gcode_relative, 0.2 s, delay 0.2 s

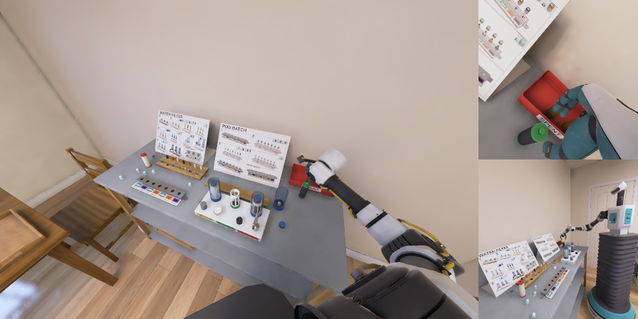R 442 -561 152, 0 0 -100, 82 -58 0, 48, tips 15 15 124, 24 78 125, 7 78 125, -10 41 66, -21 39 60. Base. Head -22 40. Camera 69 -39 723, 71 -29 -64, -38 -93 0

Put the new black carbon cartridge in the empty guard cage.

G91 G1 X0.6 Y0.2 Z-15.2 A0.0 B0.0 C0.0 S47.8
